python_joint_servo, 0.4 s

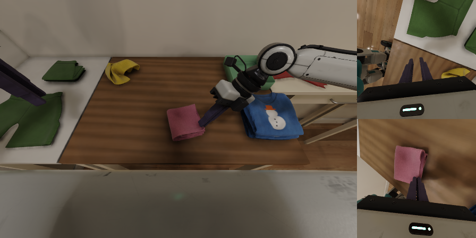R joints 88 53 -93 118 108 -65 44, 358 -91 41, -14 48 -87, 23 -84 -50, 3. L joints 91 79 -63 114 100 -113 -23, 363 391 174, 4 0 -100, 87 50 3, 22. Torso joints 268. Base. Head 0 58. Camera 139 0 422, 53 0 -85, 0 -100 0
right.servo_j([1.529, 0.929, -1.615, 2.065, 1.883, -1.136, 0.770])
right.gripper.move(0.003)
left.servo_j([1.586, 1.372, -1.107, 1.989, 1.753, -1.977, -0.399])
left.gripper.move(0.022)
torso.move(0.268)
base.move(0.000, 0.000, 0.000)
head.move(0.002, 1.018)

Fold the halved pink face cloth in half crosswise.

right.servo_j([1.520, 0.931, -1.620, 2.067, 1.872, -1.128, 0.769])
right.gripper.move(0.006)
